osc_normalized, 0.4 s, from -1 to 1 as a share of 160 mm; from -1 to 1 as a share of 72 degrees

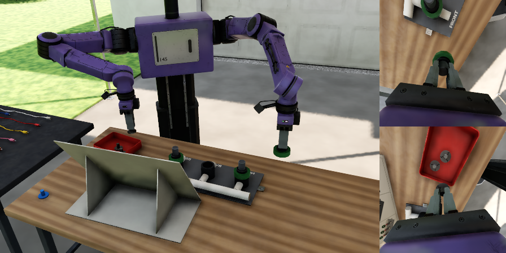R 354 -229 129, 1 1 -100, -99 15 -1, 12. L 664 293 161, 0 0 -100, -92 38 0, 23. Base. Camera 1610 -125 799, -87 9 -49, 14 99 -6

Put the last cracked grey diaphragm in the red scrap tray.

[-0.086, -0.095, -0.225, -0.002, 0.003, 0.032, 1.00, 0.000, 0.000, 0.000, 0.000, 0.000, 0.000, 0.76, 0.000, 0.000, 0.000]
